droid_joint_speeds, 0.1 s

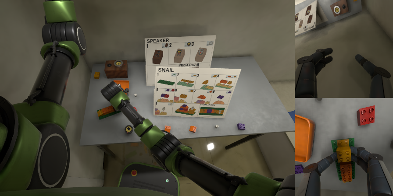R joints -54 30 69 -13 -64 -158, 461 275 797, -4 -3 -100, -82 -56 5, 25, tips 0 -21 144, 12 21 146, -12 21 146. L joints 20 76 75 -21 -109 -123, 736 459 1336, 45 -14 -88, 17 98 -7, 56, tips 0 37 146, 12 -36 147, -12 -36 147. Torso joints 570. Base. Head 12 59. Camera 101 17 1560, 50 10 -86, 21 -98 0

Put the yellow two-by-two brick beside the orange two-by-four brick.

[0.00, -0.01, -0.02, 0.00, 0.03, 0.01, 0.92, 0.000, 0.000, 0.000, 0.000, 0.000, 0.000, 0.000, 0.000, 0.000, 0.00, 0.00, 0.00, 0.00, 0.00, 0.00, 0.56, 0.000, 0.000, 0.000, 0.000, 0.000, 0.000, 0.000, 0.000, 0.000, 0.000, 0.000, 0.000, 0.00, 0.00, 0.00]
